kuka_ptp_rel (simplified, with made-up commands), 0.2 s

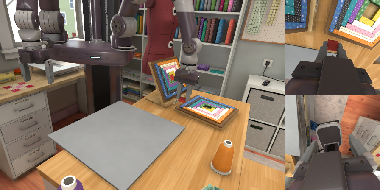R joints -18 2 46 106 0 27 18, 332 -104 861, 0 0 -100, 0 -100 0, 94. L joints 64 25 37 97 0 22 92, 205 498 796, 0 -1 -100, 42 91 0, 31. Torso joints 639. Base. Camera 967 407 1130, -90 -11 -41, -15 99 5

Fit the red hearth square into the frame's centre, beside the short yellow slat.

L: PTP_REL {A1 4.69, A2 5.65, A3 -2.90, A4 -6.94, A5 0.09, A6 4.15, A7 -4.80}
L: GRIP(0.0)
